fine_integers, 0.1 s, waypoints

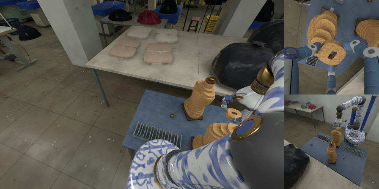R 211 -281 405, -2 -4 -100, 85 -53 1, 48, tips 0 -31 146, 29 16 146, -29 16 146. Base. Head -7 49. Camera 17 142 808, 66 -8 -75, -12 -99 0
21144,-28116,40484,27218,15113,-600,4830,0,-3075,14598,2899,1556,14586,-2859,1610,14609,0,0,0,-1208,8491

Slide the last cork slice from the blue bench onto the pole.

17046,-29581,40963,26632,16670,-68,3370,0,-1155,13841,538,229,13580,-412,285,13588,7,52,7,-1045,8550
